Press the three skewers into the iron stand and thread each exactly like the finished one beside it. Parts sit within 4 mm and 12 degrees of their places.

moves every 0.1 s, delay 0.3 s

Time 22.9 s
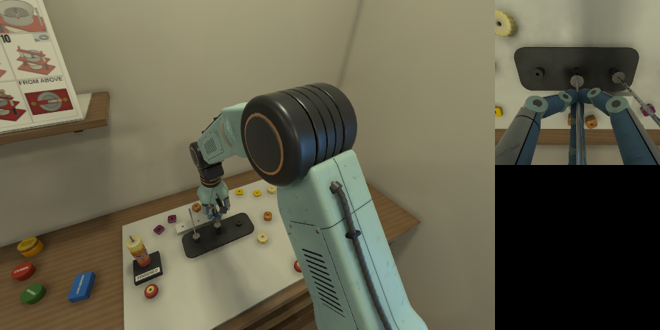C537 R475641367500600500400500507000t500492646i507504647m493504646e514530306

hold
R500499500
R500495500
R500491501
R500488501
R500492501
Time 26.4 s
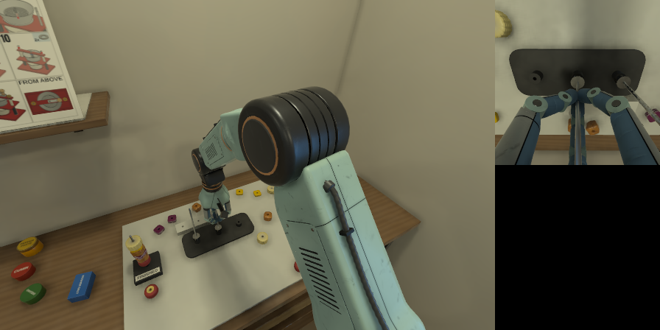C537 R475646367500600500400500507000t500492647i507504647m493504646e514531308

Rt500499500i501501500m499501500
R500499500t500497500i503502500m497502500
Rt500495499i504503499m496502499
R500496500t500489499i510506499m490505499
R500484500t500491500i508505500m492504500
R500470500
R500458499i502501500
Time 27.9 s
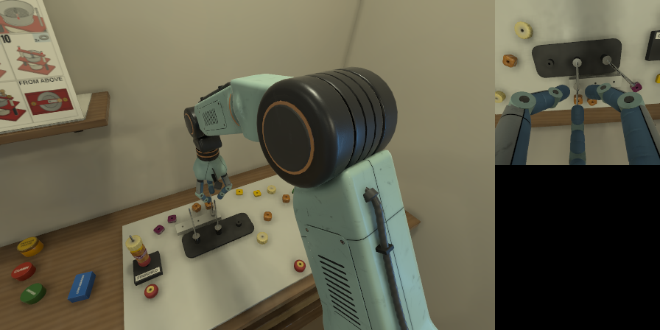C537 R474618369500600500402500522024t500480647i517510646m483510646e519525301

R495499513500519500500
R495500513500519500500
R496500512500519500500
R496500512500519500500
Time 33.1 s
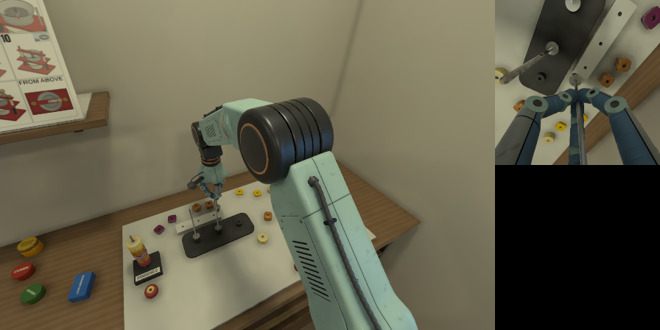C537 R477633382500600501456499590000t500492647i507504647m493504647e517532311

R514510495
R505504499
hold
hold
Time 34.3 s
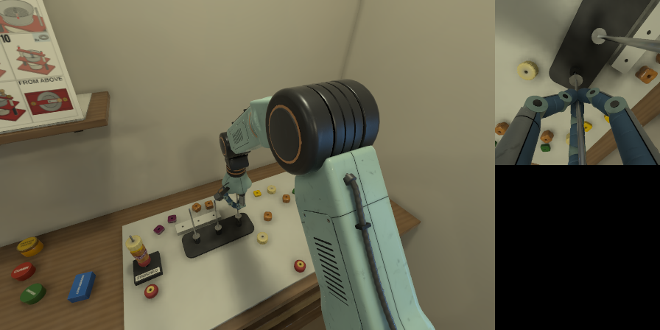C537 R493641377500600500456500590000t500492647i507504647m493504647e522530310

R500499499
R500495499
R501491500
R501488501
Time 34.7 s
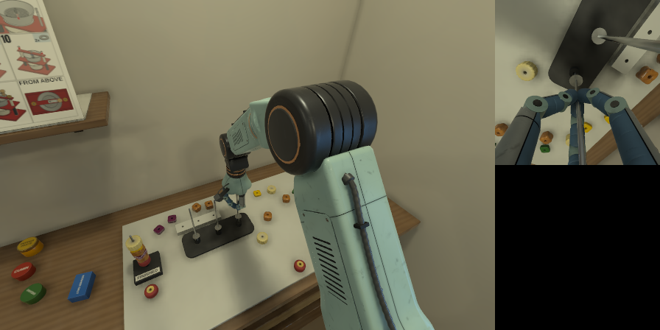C537 R493641377500600500456500590000t500492647i507504647m493504647e522530310

R501492501
R500497501
hold
hold
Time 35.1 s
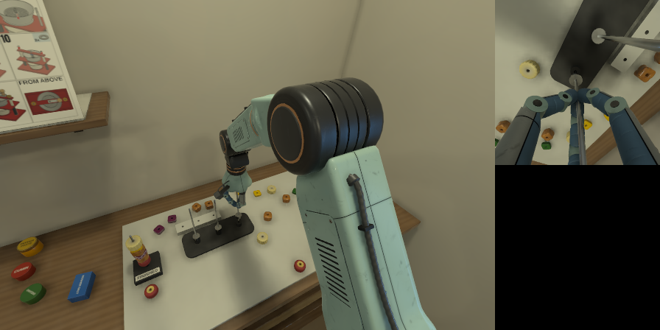C537 R493637377500600500456500590000t500492647i507504647m493504648e523528309

R500505499
R500509498
R500509499
R500507500
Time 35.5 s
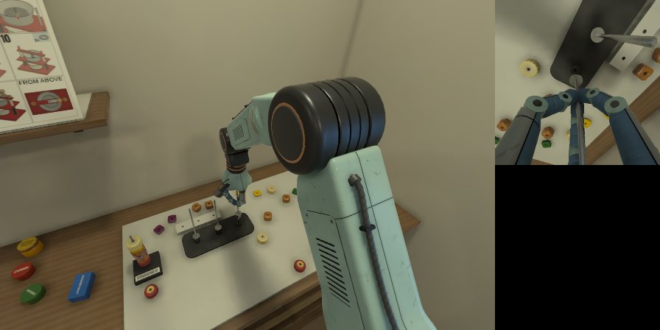C537 R493637377500600500456500590000t500492647i507504647m493504648e523529309

R500505500
R500505500
hold
hold
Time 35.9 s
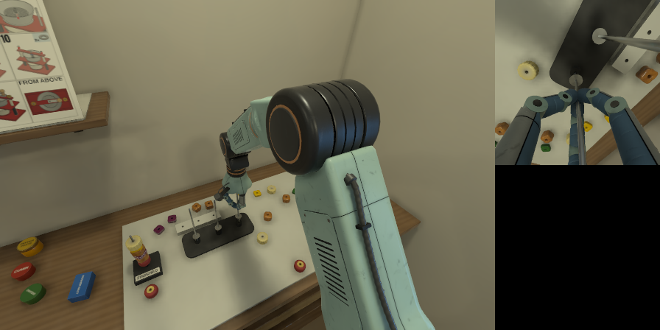C537 R493641376500600500456500590000t500492647i507504647m493504648e522530310

hold
R501507498t500509495i487495493m513493492
R501515497
R500516497i487494493
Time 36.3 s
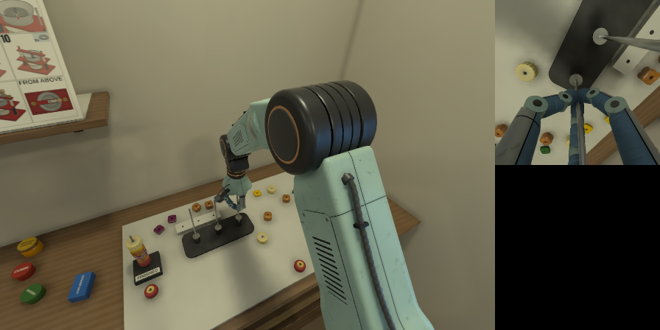C537 R493642376500600500456500590000t500492647i507504647m493504648e522530310

R500515499
R500516500
R500514500i488491492
hold
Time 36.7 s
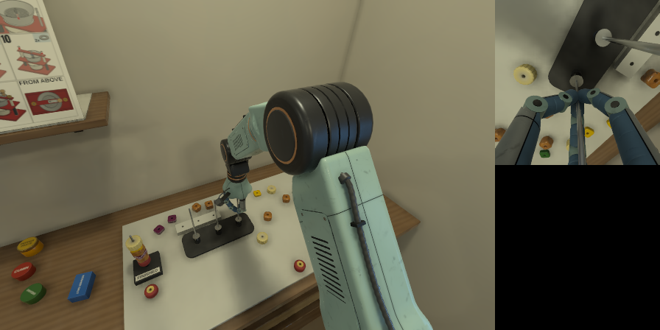C537 R493646376500600500456500590000t500492646i506505647m493504647e521531312

R500512500
R500507500
R500502500
R500499500
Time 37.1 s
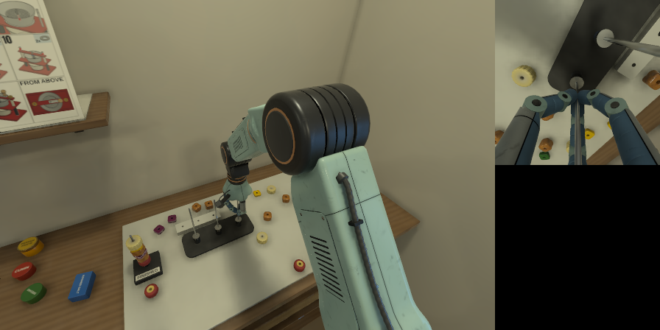C537 R493647376500600501456499590000t500492646i505505647m494504646e521531312

R500497500
hold
hold
R500499500t500507496i491493494m509494494
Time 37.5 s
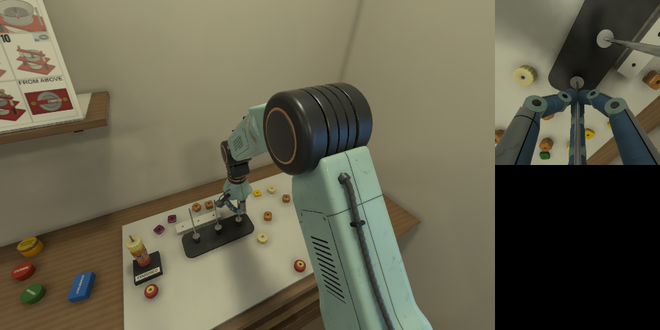C537 R493646375500600500456500590000t500491647i505505647m494504647e521531311

R500500500t500503499i497498498m503498498
R500499500t500499500i501501500m499501500
Rt500497500i503502500m497502500
R500499500t500495500i504502500m496503500
R500496500t500483499i516508499m486508499
R500485500t500474499i524512499m477513499
R500472500t500476500i524512500m477513500
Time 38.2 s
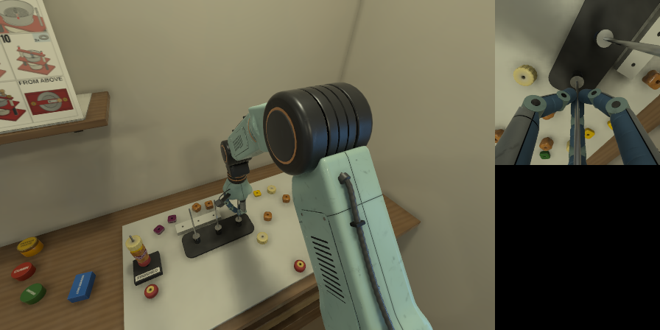C537 R493646375500600500456500590005t500489647i508507647m491505647e521531311

R500459499t500485500i516508500
R501452499
R504452499
R511455498
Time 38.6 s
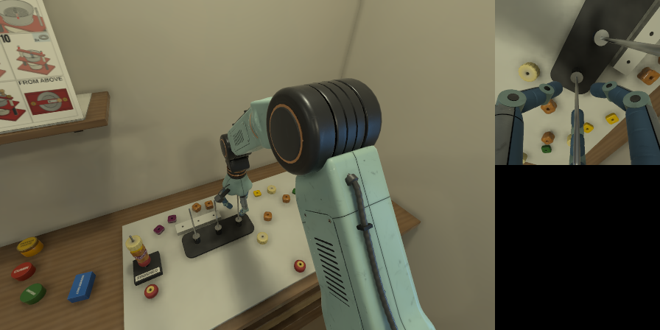C537 R493637376500600500456500590054t500463647i530518647m470517647e524527306

R527473497
R543493495
R550505494
R550511494
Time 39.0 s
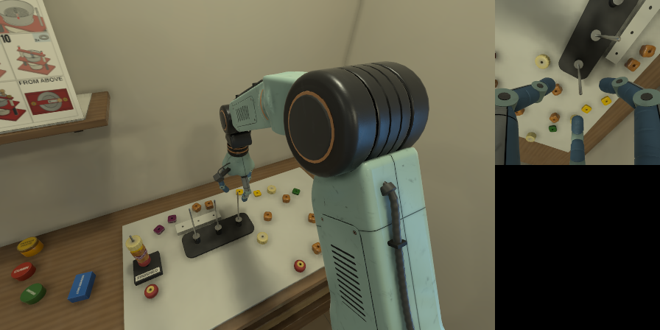C537 R497617375500600500456499590064t500460647i534520647m466520647e529521299

R548515494
R547516494
R548517494
R549519494
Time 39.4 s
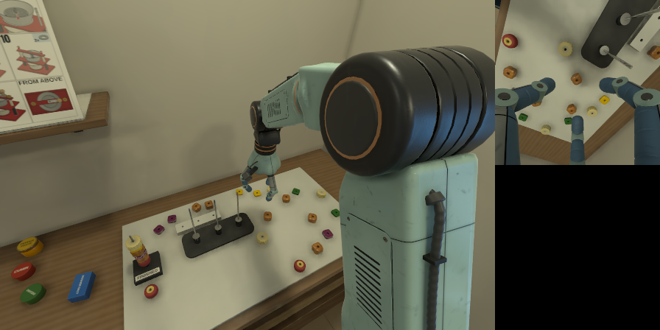C537 R518619372499600500456500590064t500460647i534520647m466520647e536518295

R547519495
R547519495
R548519494
R547519494
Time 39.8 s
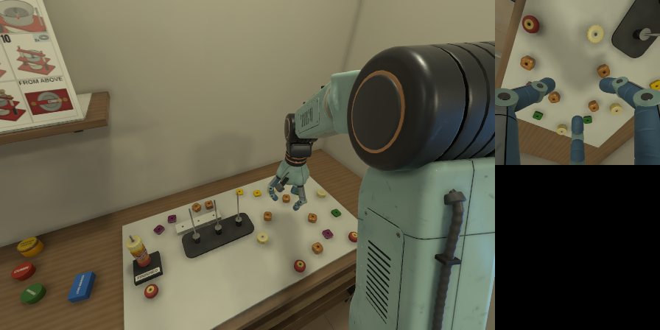C537 R540627369499600500456500590064t500460647i534520647m466520647e542518296

R547520494
R547521495
R547521495
R546520494
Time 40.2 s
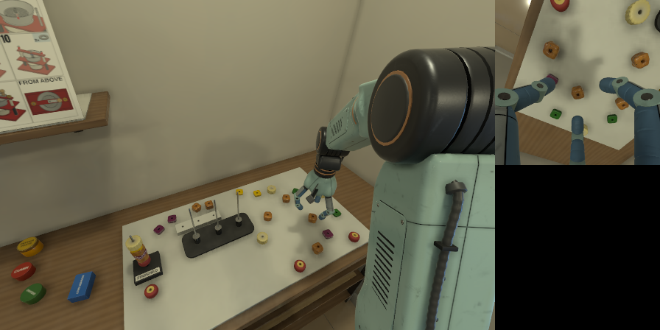C537 R560636367499600500456500590064t500460647i534520647m466520647e549520300

R547520494
R546520495
R539518496
R530514496
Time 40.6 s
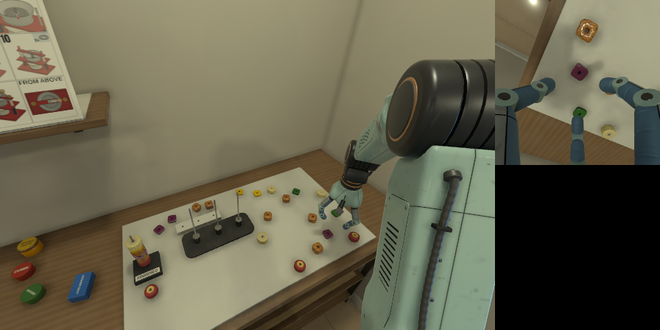C537 R581645364499600500456500590064t500460647i534520647m466520647e559524305

R517507498
R505502499
hold
R499500500500500499500
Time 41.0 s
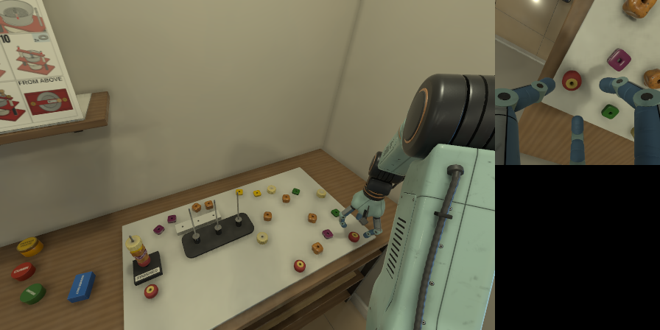C537 R597652362499600500456500590064t500460647i534520647m466520647e566528309

hold
hold
R499518499t500505500i495497500m504497500
R498534499
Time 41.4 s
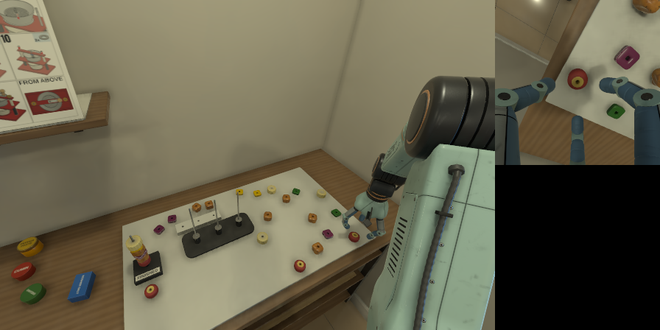C537 R598652362500600500456500590064t500460647i534520647m466520647e566528309

R498532499t500505500m504497500
R499521499t500505500i495497500m505498500
R500511499t500505500i495497500m505498500
R500505500t500505500i495497500m505498500
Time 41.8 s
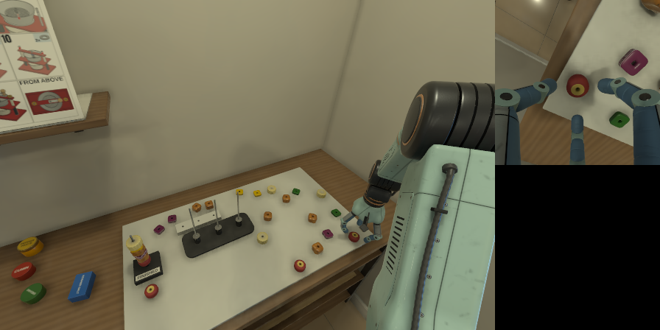C537 R597661361500600499456500590056t500464647i531518647m469518647e568532314

R500502500t500505500i495497500m504497500
Rt500505500i495497500m504497500
Rt500505500i495497500m504497500
Rt500505500i495497500m504498500
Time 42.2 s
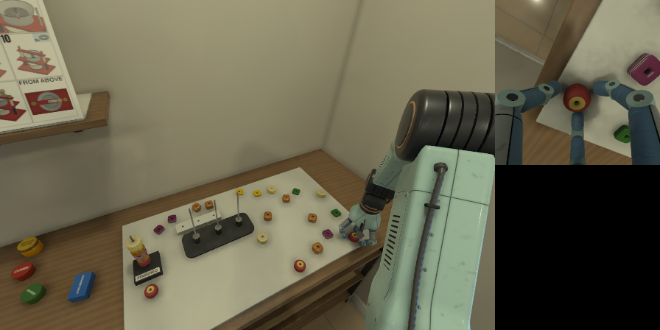C537 R597666361500600500456500590044t500470647i525515647m474515647e569534316

Rt500505500i495497500m505498500
Rt500500499i499499500m505498500
Rt500503499i496497498m503498499
Rt500506498i492495496m506496497
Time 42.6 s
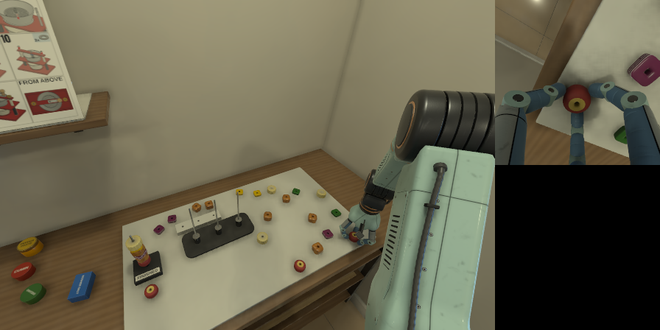C537 R597666361500600500456500590034t500475647i521512647m478513647e569534316

Rt500508497i490494495m507496496
Ri491495496
R499498500
R494488501t500506498
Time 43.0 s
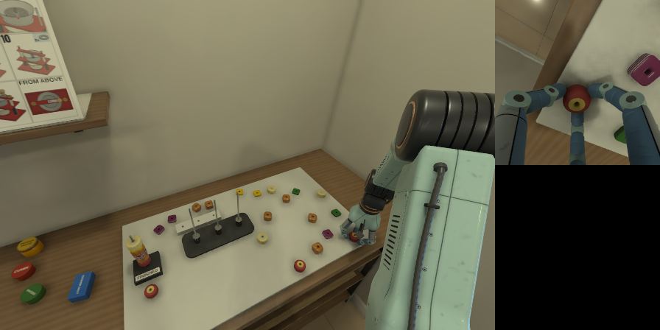C537 R597666361500600500456500590032t500476647i520512647m479512647e569534316

R487476501
R473470503
R461470505
R455471506t500507498i491494496m508496497
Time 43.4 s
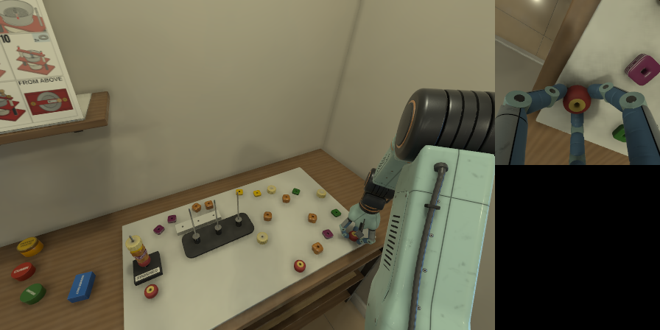C537 R595662362500600500456500590031t500476646i520512647m479512646e566531313

R453473506t500508497i490493495m509495496
R453474506t500509497i489493495m510494496
R453475506i488492495m511494496
R453476506
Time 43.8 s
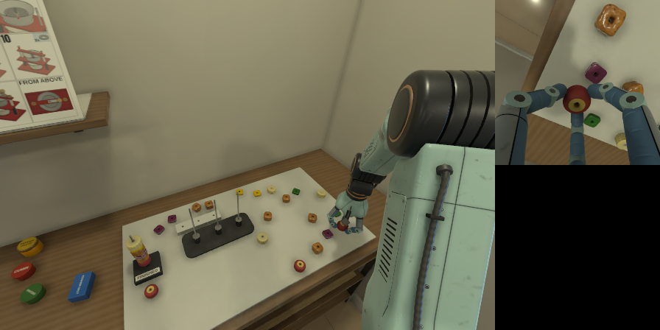C537 R578649364501600500456500590031t500476647i520512647m479512646e555523306

R453476506
R453476506m511494495
R452476506
R453476506
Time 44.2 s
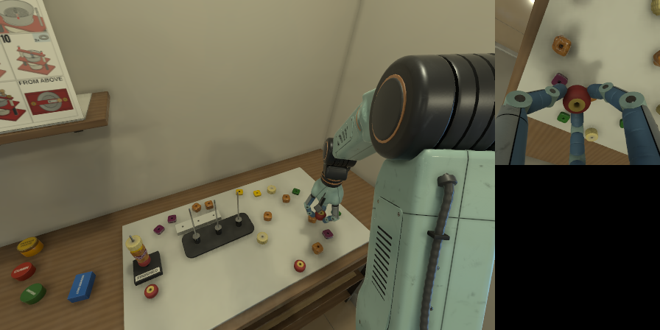C537 R557638367501600500456501590031t500476647i519511647m479512646e546519299

R452477506
R452477506
R452477506
R451476506
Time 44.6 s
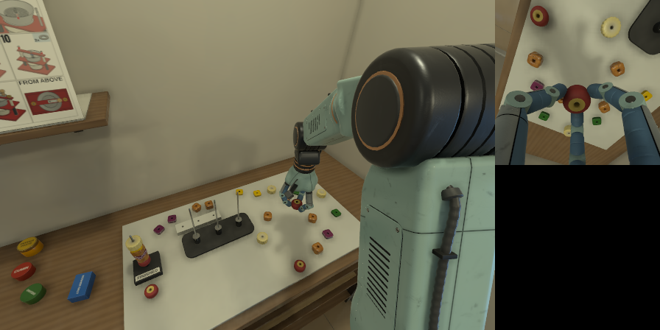C537 R536627369501600500456501590031t500476647i520511647m479511646e539518295

R452477506
R452477507
R453478507
R459481505
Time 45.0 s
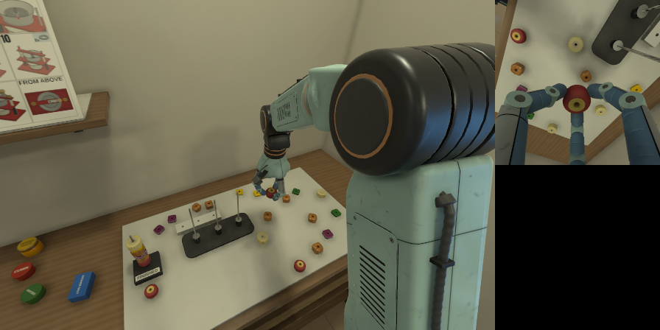C537 R515617372501600500456500590031t500476647i520511647m479511646e533518295

R469485504
R482492502t500508497i490494495m509496496
R495498500500500501500t500506497i492495496m507497497
hold
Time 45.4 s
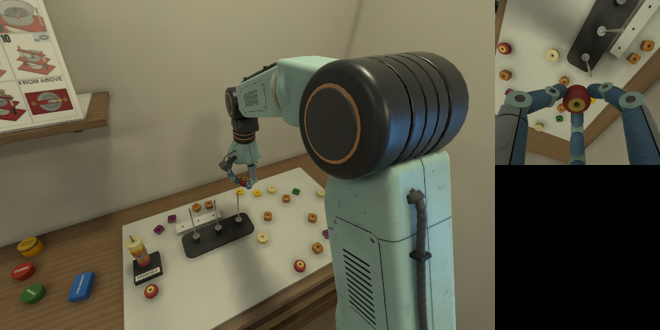C537 R496608375501600500456500590031t500476647i520511647m479511646e528521298

Rm507496497
R500503501
R500521501
R500538501
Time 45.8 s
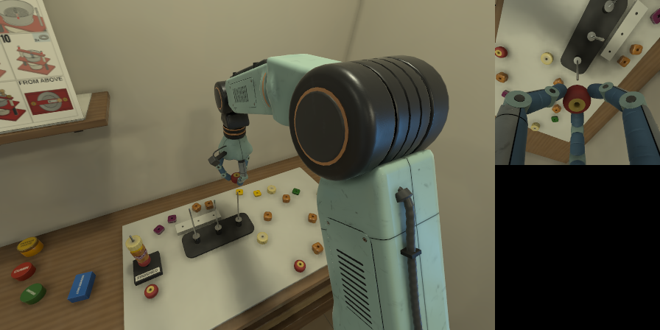C537 R493607375500600500456500590031t500476646i520511647m479512646e527521298

R500535501
R500525501t500507498i491494496m508495497
R500526500t500508497i489493495m509495496
R500534500t500506498i492494496m507496497
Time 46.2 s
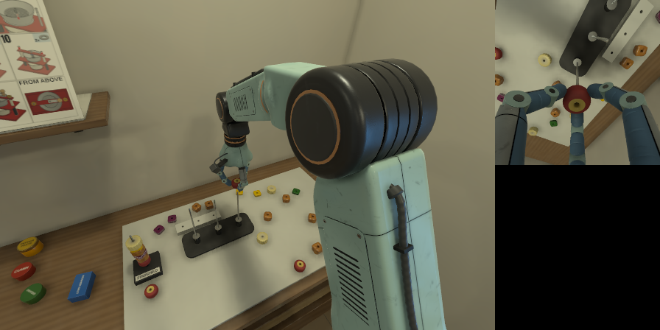C537 R493618375500600500456500590031t500476646i520511647m479512646e526523301

R500536500
R500535500
R500528500t500508498i491494496m508496497
R500518500t500507498i492495496m507496497
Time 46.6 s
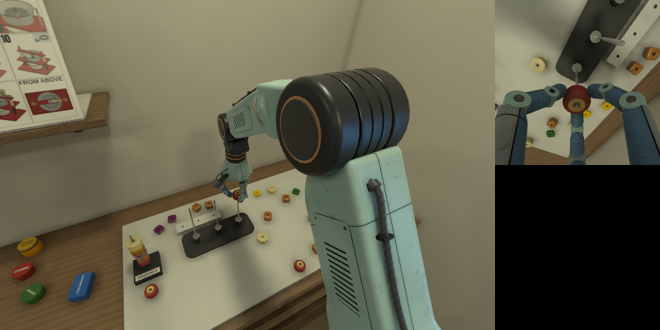C537 R493631376500600500456500590031t500476646i520511647m479511646e524526306

R500508500
R500502500
hold
hold
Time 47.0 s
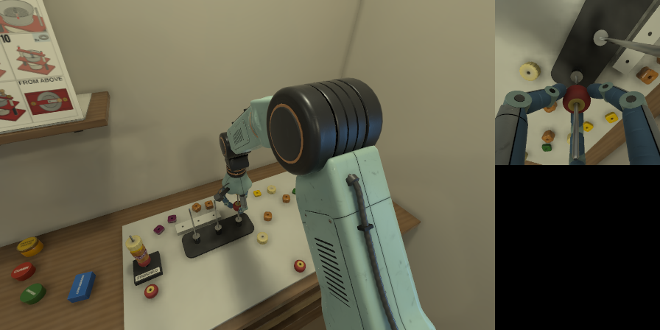C537 R493641375500600500456500590031t500476647i520511647m479511646e522529309

Rt500495500i494496498m506497498
Rt500497499
Rt500497499
Rt500497499i494498498
Rt500496499i493498498
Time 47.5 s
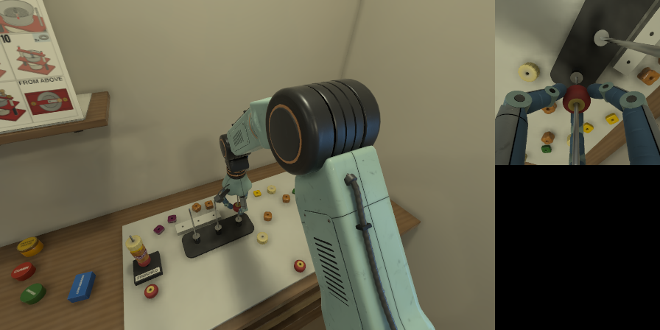C537 R493641376500600500456500590033t500473647i520510646m479511646e522529309

Rt500494501m506499498
Rt500492501i493499498
hold
hold
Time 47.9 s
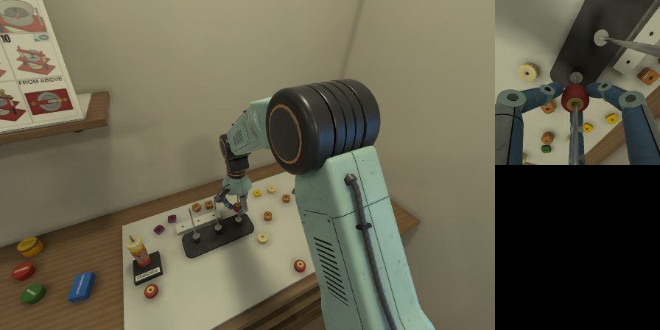C537 R493641376500600500456500590035t500469645i520510647m479510646e522529309

hold
hold
R501502499503494502500
R501503499505488503500
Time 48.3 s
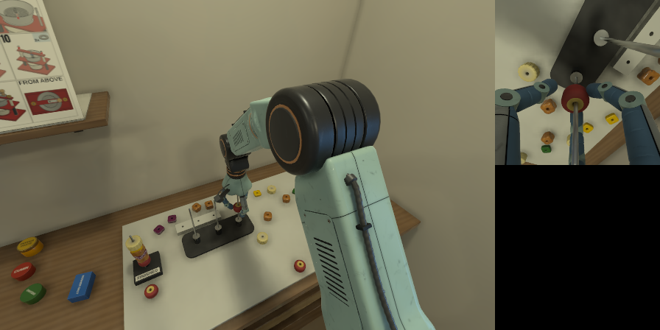C537 R493641376500600500456500590039t500462647i520510647m479511646e522529309

R501504499506485504500
R501505499507485504500
R501505499507484505500
R502505499507483506500
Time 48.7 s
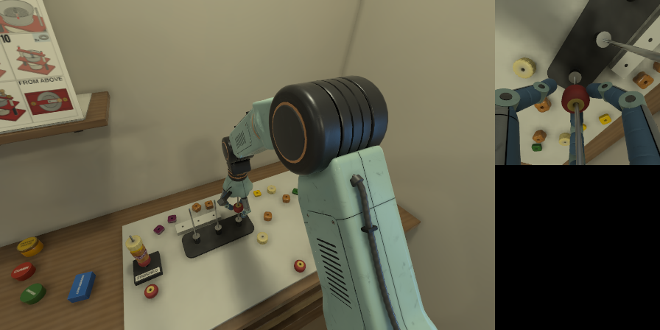C537 R493643376496600506443493582040t500462647i520510647m479511646e523527308

R502506499507484508500
R502505499507485509500
R502504500507485509500
R501505500507486510500
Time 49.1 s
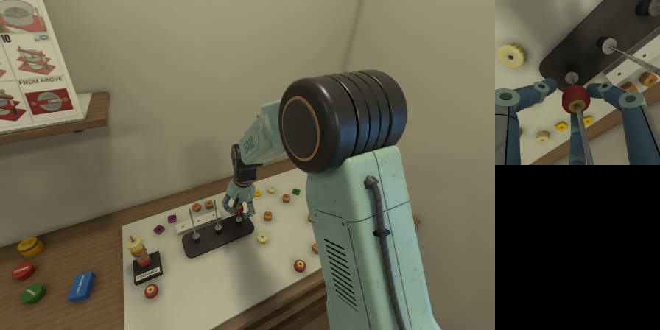C537 R493645375484598514427479565040t500462647i520510647m480511646e526525305

R502506500507487511500
R502506500506489512500
R502506500506492513500
R502507501506495512500
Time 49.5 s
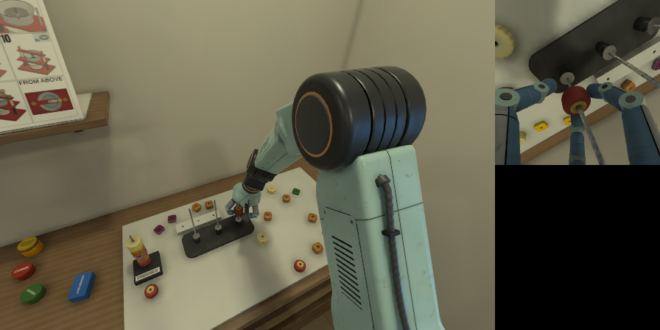C537 R493647375466592519419462545039t500462647i519511647m480511646e530525306

R501513501504497508500
R501519501
R500517501
R500511501
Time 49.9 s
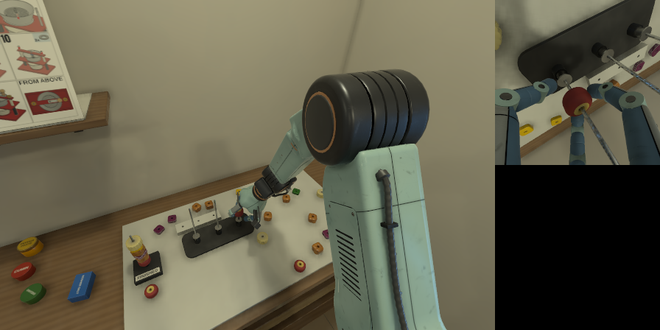C537 R493651375451584522423446534040t500462647i520511647m480511646e533527311

R500505500
hold
hold
hold
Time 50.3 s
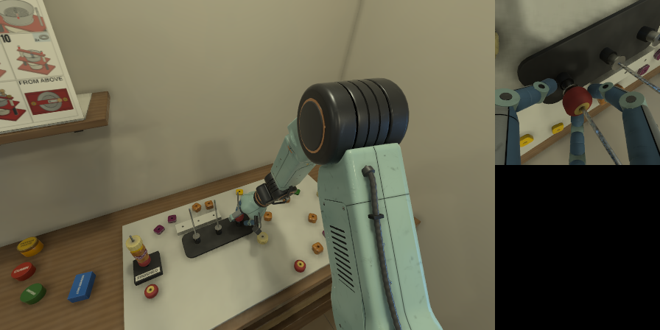C537 R493656375450584522423446534040t500462647i520512647m481511646e532530314

Rt500497500i497498499m502499499
R500501500t500501500i499500500m500500501
Rt500498500i502501500m498501500
R500499501t500497500i504502500m496502500
Rt500490500i514508499m486509500
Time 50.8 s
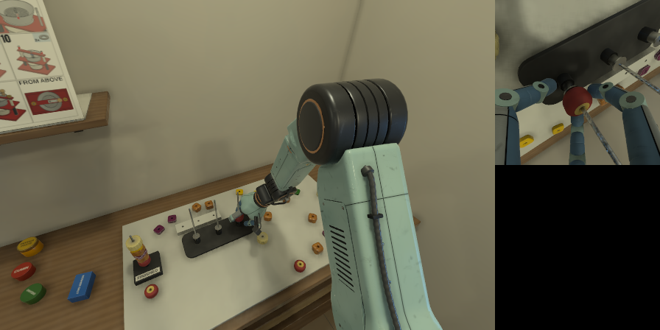C537 R493656375450584522423446534041t500461647i520512647m480511646e532530314

R500496500t500495500i516510499m486509500
R500486499t500501500i512507499
R500476499500500499500i505503500m495503500
R499472499497500493500t500504500
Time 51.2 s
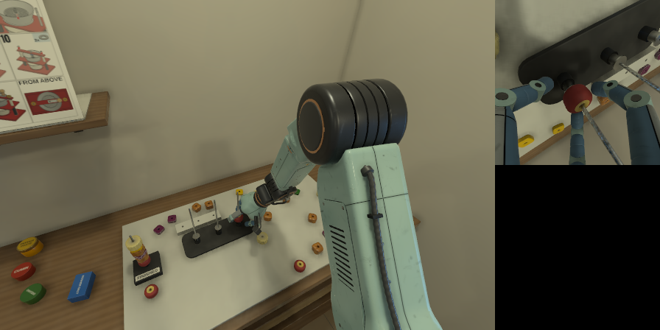C537 R493655375450584522423446534061t500454647i531518647m470517646e533530314

R497472499493500486500
R497469501492500483500m499500500
R498466502492500482500
R499464501492500482500
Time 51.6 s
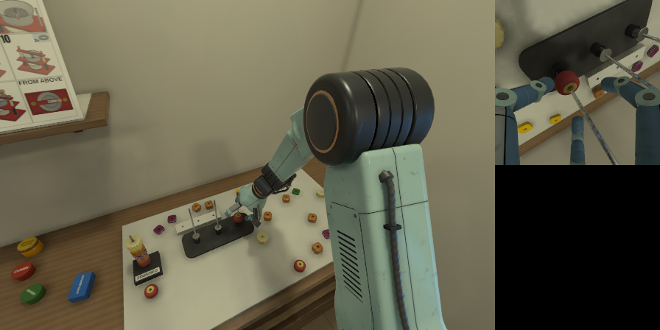C537 R493644375459589518418455536066t500459647i536521647m465520646e532524306

R499463501492500482500
R499461501492501482500
R501464501493501483500
R512470505495502489500
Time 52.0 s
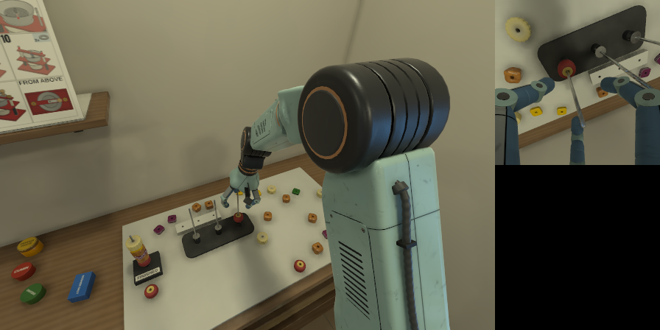C537 R493628375484598507410483539066t500459647i536521647m465520646e529522301

R525480509498503497500
R535496512500504500500
R538513512500504500500
R534526512500504500500
